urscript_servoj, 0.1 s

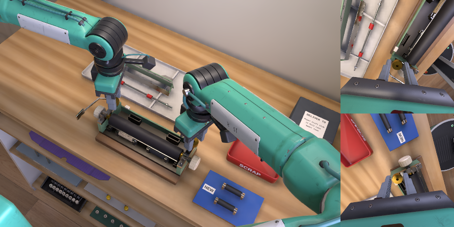R joints 116 47 -123 114 -78 71 165, 529 -237 92, -1 0 -100, -96 27 1, 31. L joints 89 20 -90 102 90 -90 -167, 526 1 91, -1 0 -100, -94 -35 1, 31. Torso joints 564. Base. Camera 102 -382 812, 52 27 -81, 51 -86 5
servoj([2.0265, 0.8146, -2.1528, 1.9817, -1.3676, 1.2369, 2.8881]) # right
rq_move(183) # right
servoj([1.5579, 0.3431, -1.5628, 1.7785, 1.5621, -1.5758, -2.9227]) # left
rq_move(183) # left
set_torso([0.564])
set_base([0.000, 0.000, 0.0000])

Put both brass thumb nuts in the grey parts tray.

servoj([2.0262, 0.8164, -2.1526, 1.9821, -1.3670, 1.2376, 2.8872]) # right
rq_move(255) # right
servoj([1.5576, 0.3428, -1.5627, 1.7795, 1.5616, -1.5754, -2.9180]) # left
rq_move(254) # left
set_base([0.000, 0.000, -0.0001])
